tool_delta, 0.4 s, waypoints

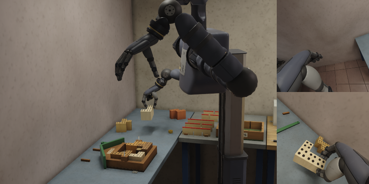R 48 629 2155, 0 100 -2, -98 0 19, 25, tips 15 25 124, 24 66 125, 7 66 125, -10 43 56, -22 41 51. L -10 229 1145, 0 100 0, 100 0 6, 96, tips 15 12 123, 21 -106 124, 4 -106 125, -13 -107 122, -28 -104 102. Base. Camera 797, -1 24 97, 100 4 0

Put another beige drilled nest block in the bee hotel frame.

R564516501501502445485t502524492i498488496m499487495r500500500l501499501 L500500500 B500500500
